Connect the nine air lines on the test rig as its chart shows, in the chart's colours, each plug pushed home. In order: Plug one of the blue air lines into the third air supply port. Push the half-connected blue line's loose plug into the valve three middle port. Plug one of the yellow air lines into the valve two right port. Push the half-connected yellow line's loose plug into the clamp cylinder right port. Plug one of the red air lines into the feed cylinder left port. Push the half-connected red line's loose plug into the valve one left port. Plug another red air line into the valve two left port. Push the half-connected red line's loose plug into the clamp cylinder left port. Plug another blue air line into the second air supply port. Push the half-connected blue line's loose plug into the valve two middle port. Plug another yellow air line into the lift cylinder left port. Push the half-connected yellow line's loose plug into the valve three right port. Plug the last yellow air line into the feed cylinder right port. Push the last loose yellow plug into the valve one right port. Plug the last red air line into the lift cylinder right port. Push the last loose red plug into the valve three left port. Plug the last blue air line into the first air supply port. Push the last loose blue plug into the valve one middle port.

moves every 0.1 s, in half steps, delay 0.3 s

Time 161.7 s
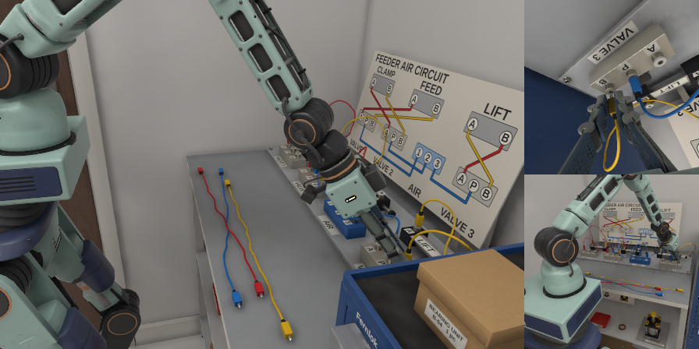C525 R560608389560579486521502598012e464484411

R498538500
R498536500
R498526500502500504500
R498512500
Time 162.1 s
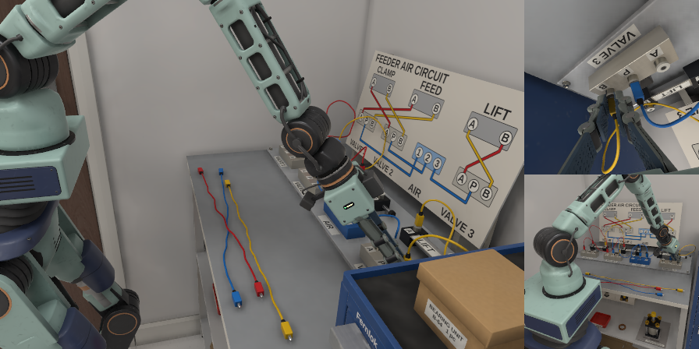C525 R560610390561578485521502598012e465486410

R498500500
R498496500
hold
hold
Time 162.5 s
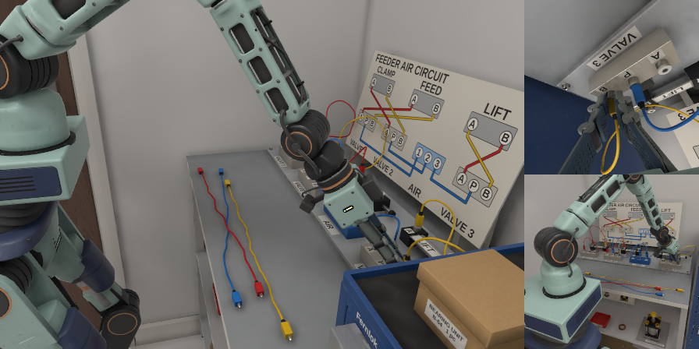C525 R560611389561578486521501598012e465487409

R498498500500500500510
R498498500500500500508
hold
hold
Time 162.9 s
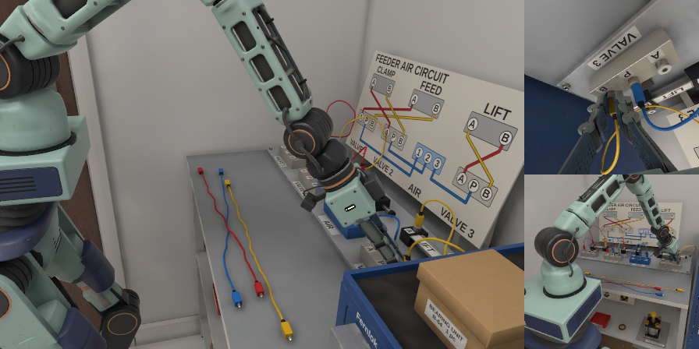C525 R560611389560579486521501598012e465486409

hold
hold
R481476504500498502500
R463448508501494506500
R450418510503488510500
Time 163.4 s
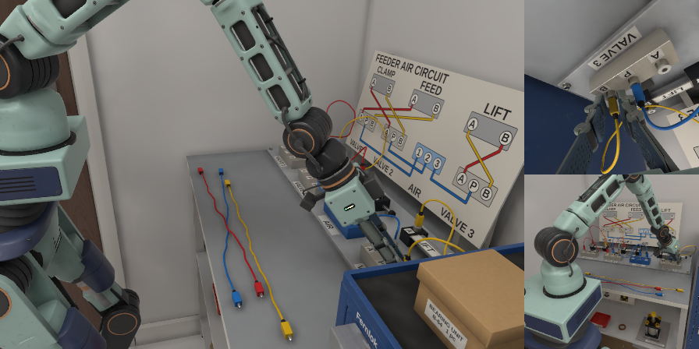C525 R560611389560579486521501598020e465486409

R444404509504482517500
R447394508503474527500
R453398504504466535500
R462428499501460538500e473482487
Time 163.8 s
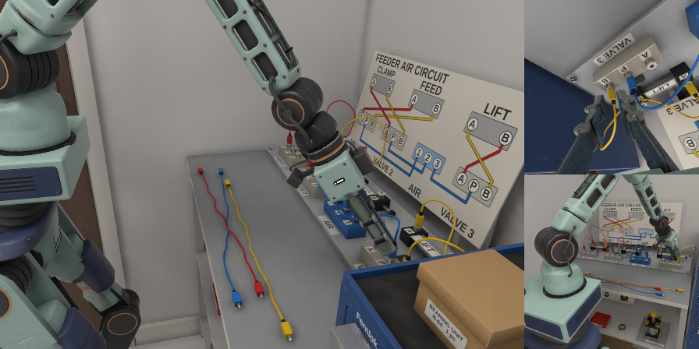C525 R552598391556582491515501599020e457476409

R465464492497456538503e504506486
R469494490496454536500e522522485
R469512488492454533500
R471520488488452533500
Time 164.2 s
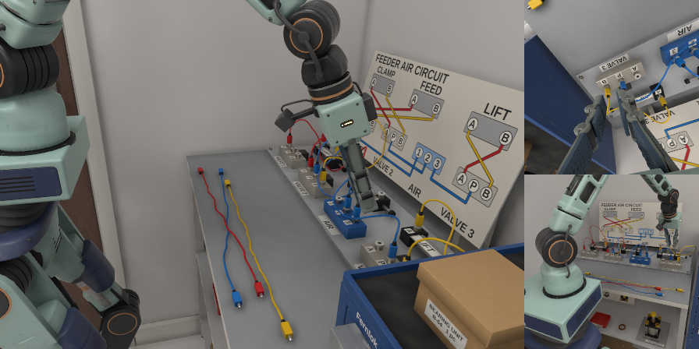C525 R542579391535594503488501599020e445466407

R473520491486454533500
R471522492482454530500
R471524490479454528503
R471528492477456525500
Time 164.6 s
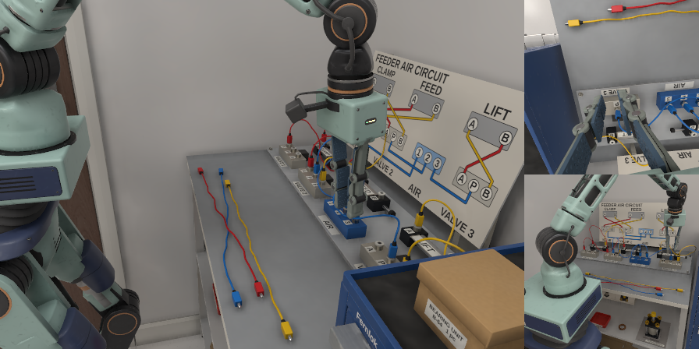C525 R536581389511599505458501591023e451471404

R471530492475456523500
R470532494473456521500
R470534496474456519500
R468536496472456517500
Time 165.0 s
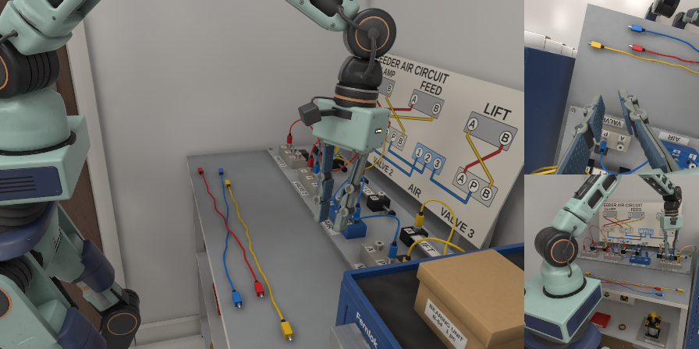C525 R528587387488598487426500568026e459478408

R466538496468456514500
R468538496469456510500
R468542496469456508500
R466544494467458504500
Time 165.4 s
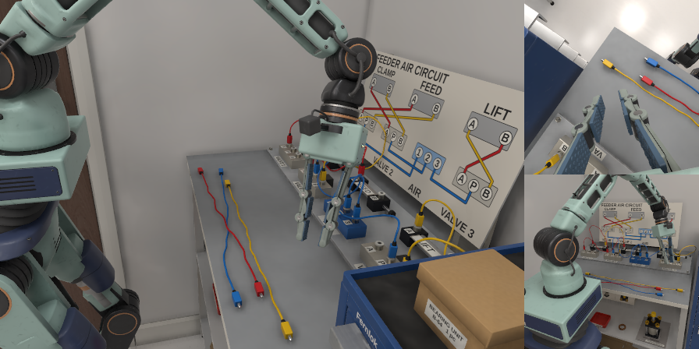C525 R522595386484591462408500539026e462480417

R464546496466458502500
R464544496468458500500
R464544496470458498500
R472532497476468497500
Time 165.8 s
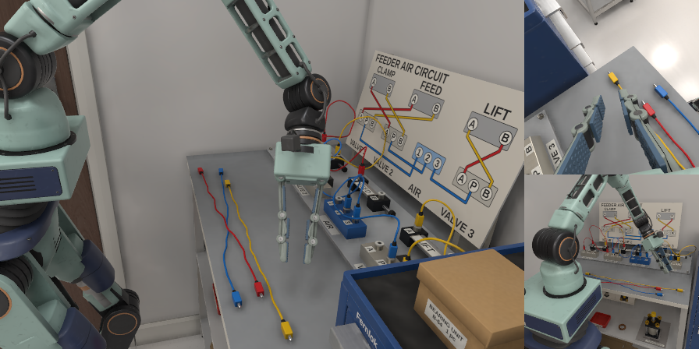C525 R514604385496578437400500507026e463481431

R480522500484478496500
R488512499492488497500
hold
hold
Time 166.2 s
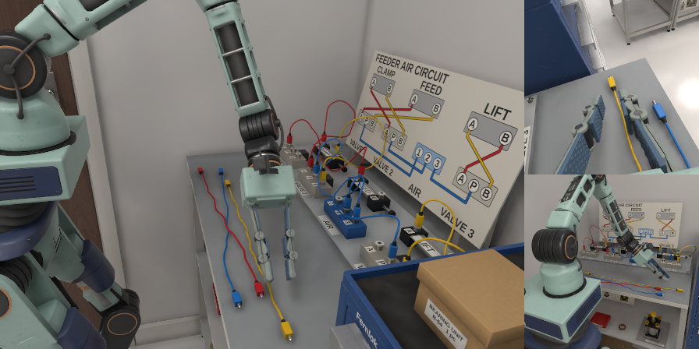C525 R508612384516564424402499479026e463487452

hold
R505510474500500500497
R512520447500498500500
R516526433500496500496e527530475
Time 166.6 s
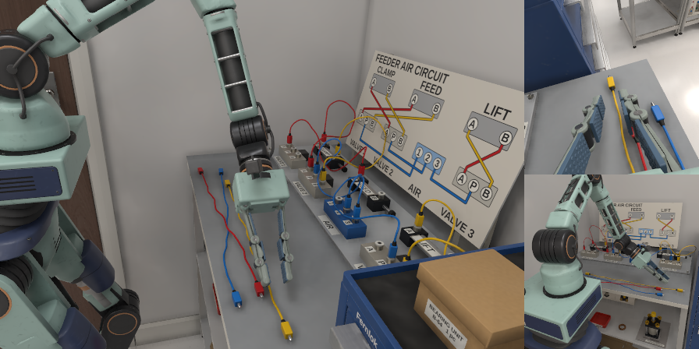C525 R507613384519562424403500476026e462490457

R516528435
R512532449
R508534467
R504520486
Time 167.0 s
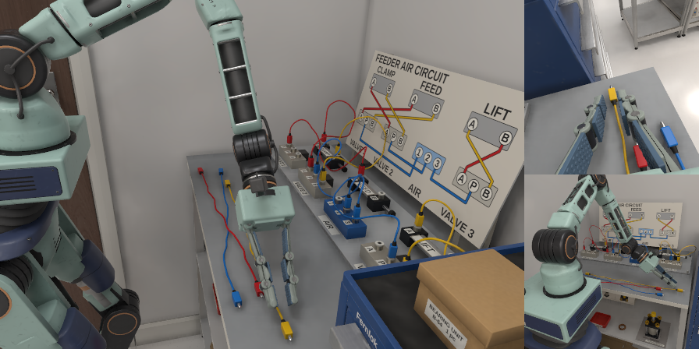C525 R509618373520562424403499474021e467494453

hold
R500500500500498500479
hold
hold
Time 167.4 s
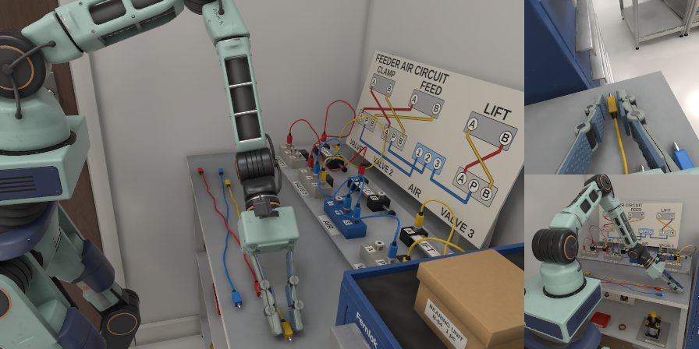C525 R511623367520562424403499474021e471502450

hold
hold
hold
hold
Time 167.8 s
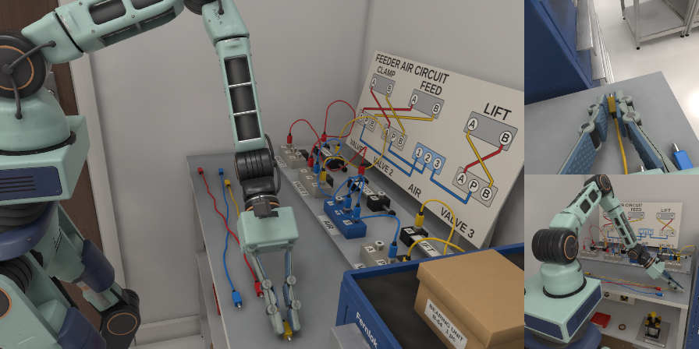C525 R511623367521562424404499473012e471502450

hold
R502470502502502500500
R507442509504506500500
R519428526516518502500e470412430
R535428544528532505500e468410395
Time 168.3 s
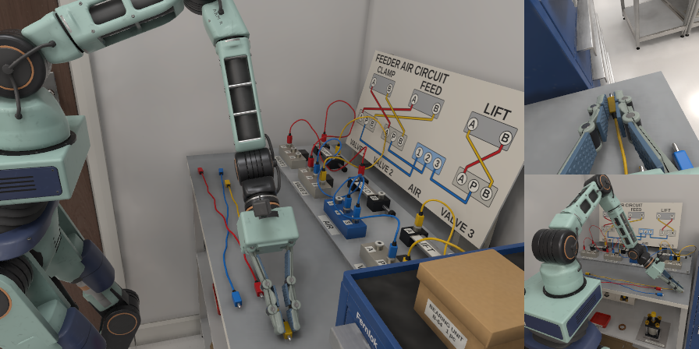C525 R511623367520562424404499474012e471502450

R542430553536540506500e474436396
R543438560538542503500e484464415
R545442564540544499500
R543442562541544497500
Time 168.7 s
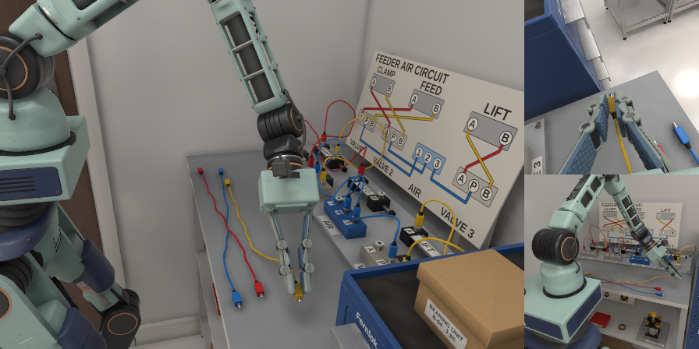C525 R516607374507572431400501490012e465485438

R541444561539542493500
R543444564537544490500
R544450568536544486500
R544458570534542484500
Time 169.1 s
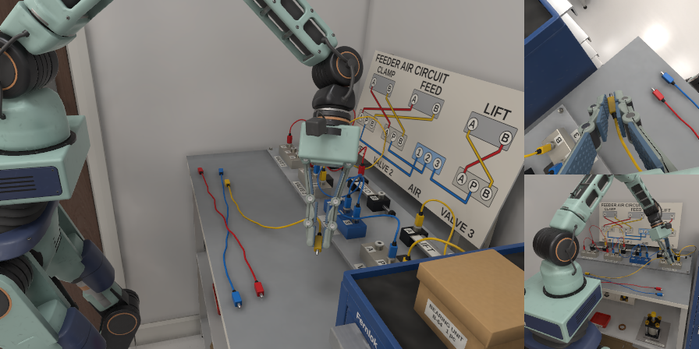C525 R526593387490589456403500523012e462479422

R547460578535542480500
R550466585533542478500
R556474591529542475500
R559482600528542471500
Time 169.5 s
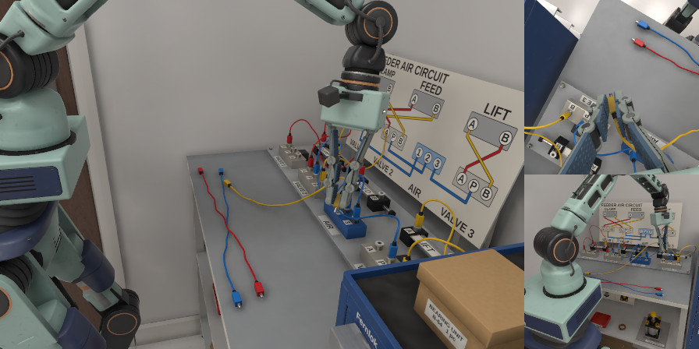C525 R535583402491598484415501553012e461479416

R560490608526542469500
R561496610524540469500
R563502612520538468500
R563506612516536466500
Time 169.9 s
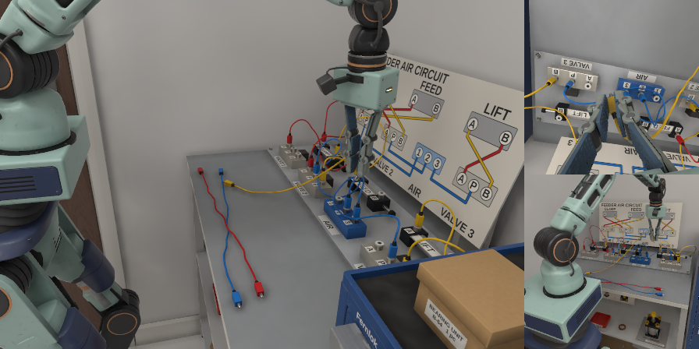C525 R548577423510599506437501577012e459477416

R558520606514534465500
R553538595512532465500
R544562574508526469500
R530576550505520472500
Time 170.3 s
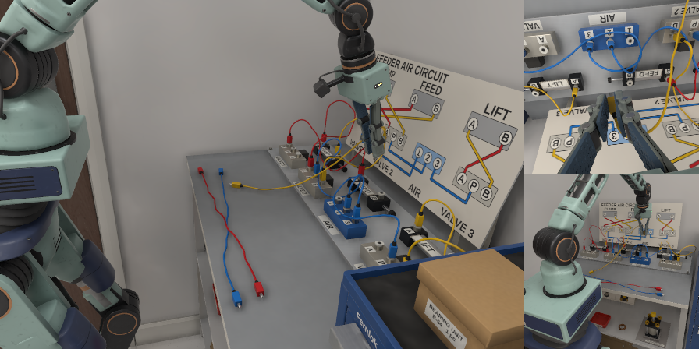C525 R561578447536592514461502592012e458475425

R519572528505512478500
R510558513502506484500
R503534504
R500512502
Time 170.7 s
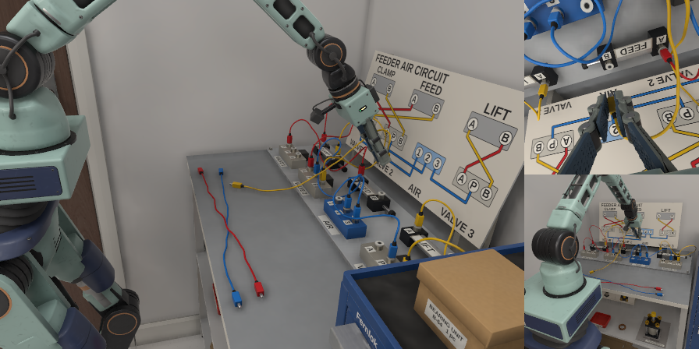C525 R570591462557582511478502598012e461480440

hold
hold
R500518500
R500534500
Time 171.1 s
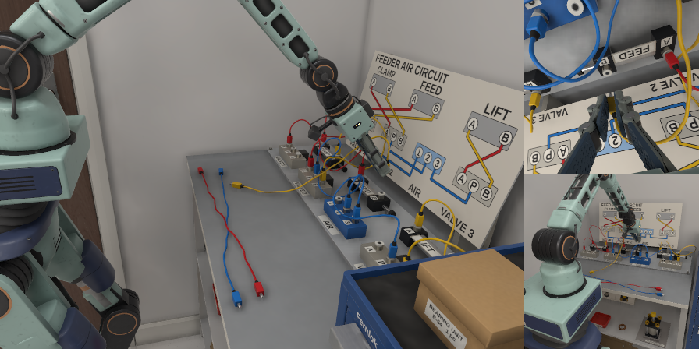C525 R571597463561578510480503598012e463484444

R500542500
R500538500500502498500
R500532500
R500522500500500500500
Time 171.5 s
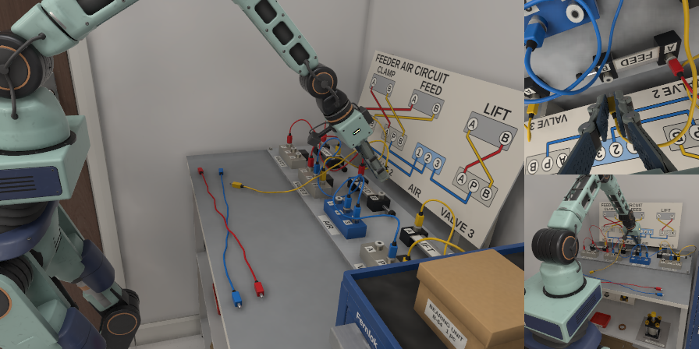C525 R571602463561579510480503598012e465486444

R500522498
R500524498
R500532500
R500538500
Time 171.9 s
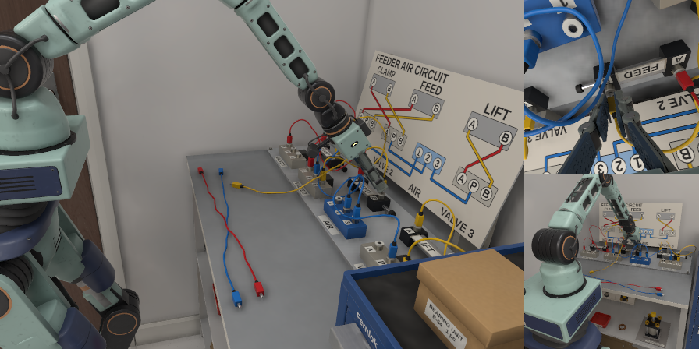C525 R571608463562578510481503598012e467491445

R500536500
hold
R500514500
R500500500
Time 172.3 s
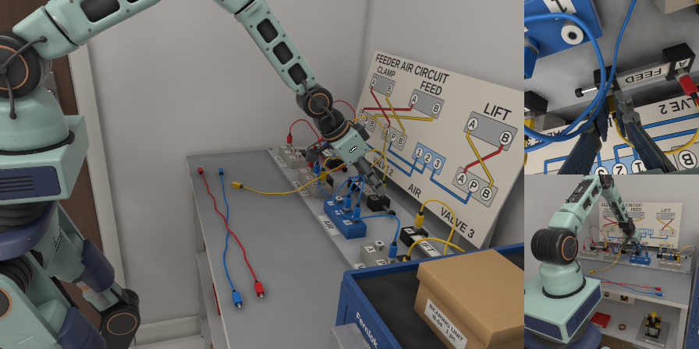C525 R571611463563577510481503598012e468493445

R498498500
hold
hold
R498498500500500500510
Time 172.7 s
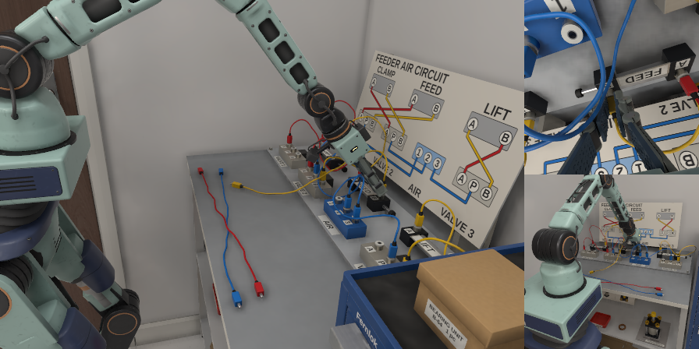C525 R571611463561578510481502598012e468492445

R498498500500500500508
hold
hold
hold
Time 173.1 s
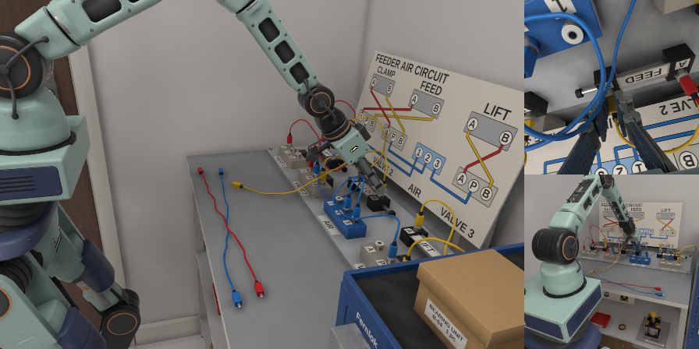C525 R571611463561578510481502598018e468492445

hold
R482476496500500504500
R463448493499500510500
R451418492496500516500
R445402491495500526500
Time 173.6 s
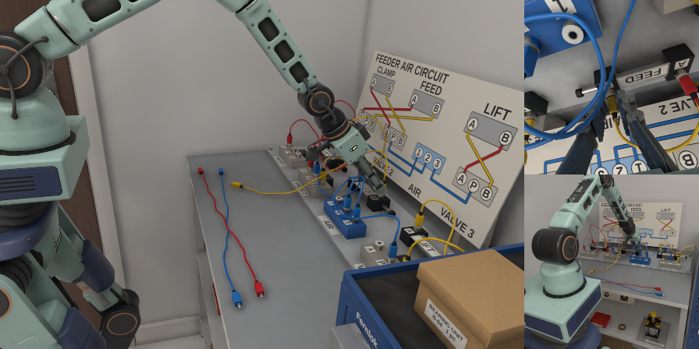C525 R570610463561579510481503598020e468492445

R444392495495502538500
R443392501494506548503
R429422518494516552500
R413454534496524554503
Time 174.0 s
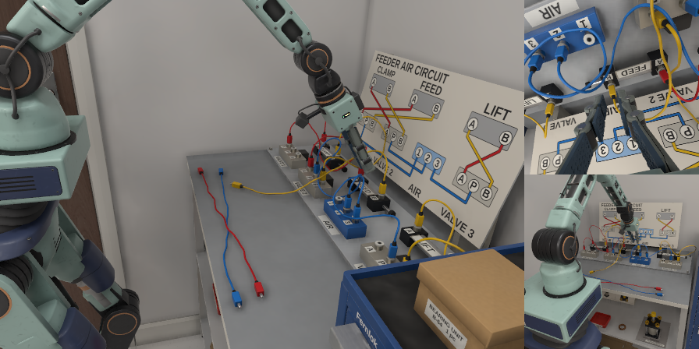C525 R559591461548587508481502598020e458478444

R408488541496528552500
R410510542498530550500
R415530540500530550500
R421544537504528553500
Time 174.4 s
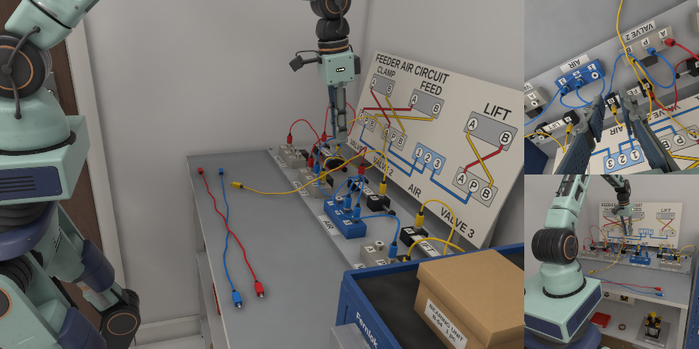C525 R543576466514599501494499600025e453473446

R425560535508526553500
R432568530510524552500
R436576527512524550500
R439582525514522550500
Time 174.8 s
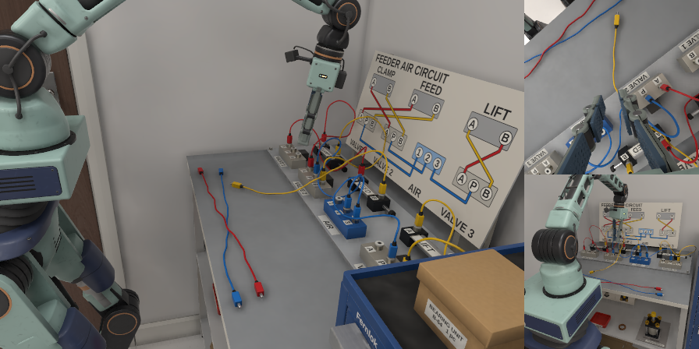C525 R524584475476597504516500599025e460483451

R443584523516522548500
R445580520519522545500
R456564517516516536500
R466548512513512526500
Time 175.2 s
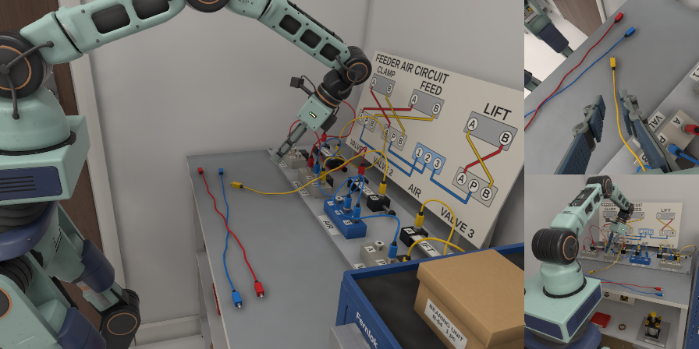C525 R510601480444581519533501594025e472502449

R483524506
R496508502502502502500
hold
R500500500
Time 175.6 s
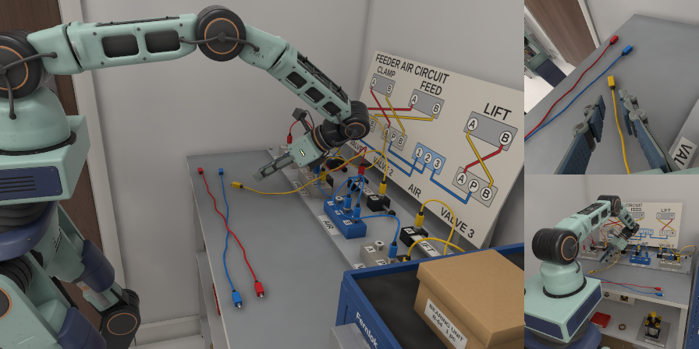C525 R501614484429562534543500590025e478522444

hold
R496500502
R476508511500502500500
R455516523500502500496
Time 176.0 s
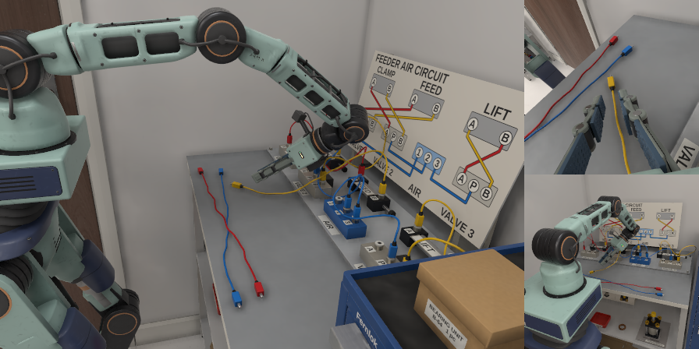C525 R501614484430562534544500590025e479523443

R442524529500502500500
R438530531500502500500
R453532525500502500500
R472532515
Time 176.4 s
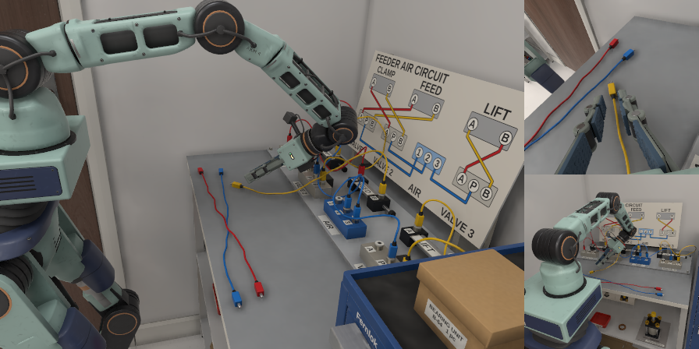C525 R495617487430562535545500589020e478519444

R487522507
hold
R498500500
R500500500500500500479
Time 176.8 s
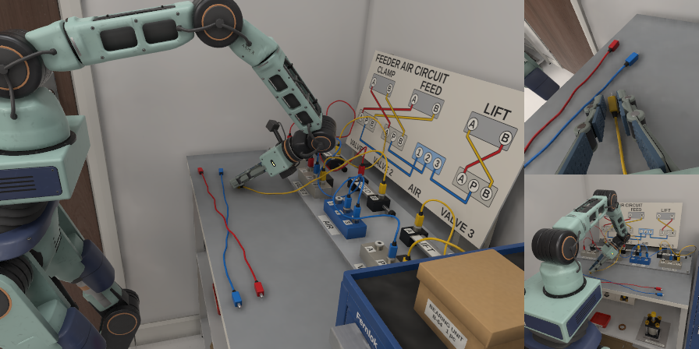C525 R486623492430562536546500589021e476517447

hold
R500500500
hold
hold
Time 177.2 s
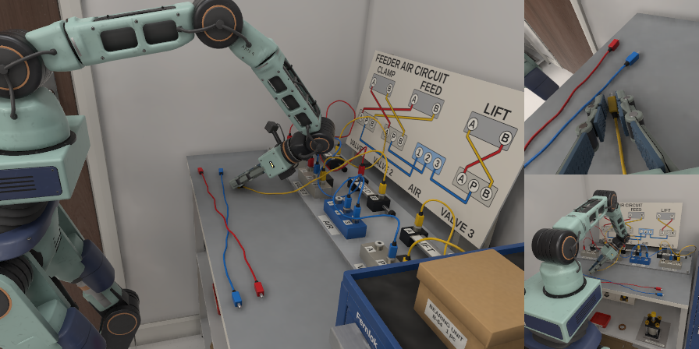C525 R485624492430562536546500589013e477517447

hold
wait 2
R502470500498500498500
R503440504497496494500
R512420516492486481500
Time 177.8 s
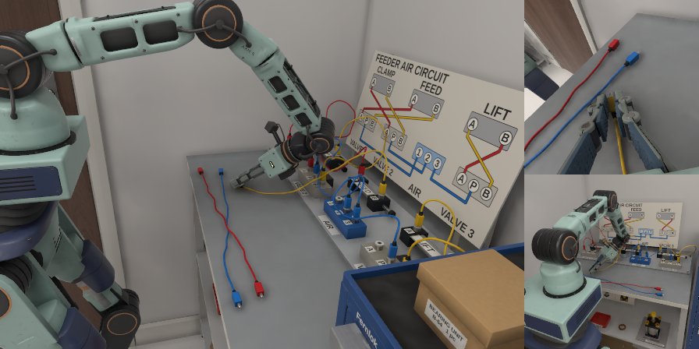C525 R485624492430562536546500589012e477517447

R523412527486478468500
R528412532483474460500
R530418532483472456500
R530426532487470454500
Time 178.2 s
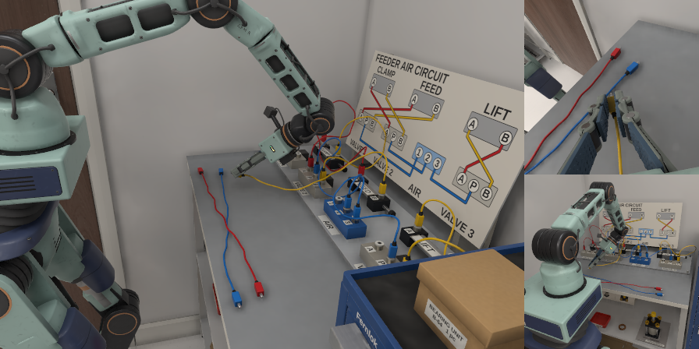C525 R487613493434568532542499591012e473506449

R530430532490470452500
R532434534492468453500
R534442534494468453500
R538454535498468453500
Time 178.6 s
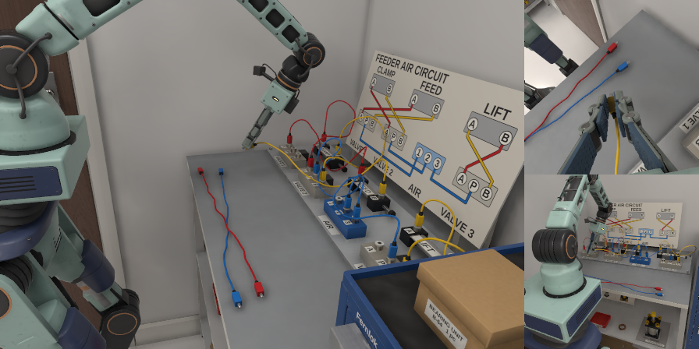C525 R494595500456589511522499597012e458486459

R540462533502466454500
R544472536505464454500
R546484538509464457500
R548494536511464459500
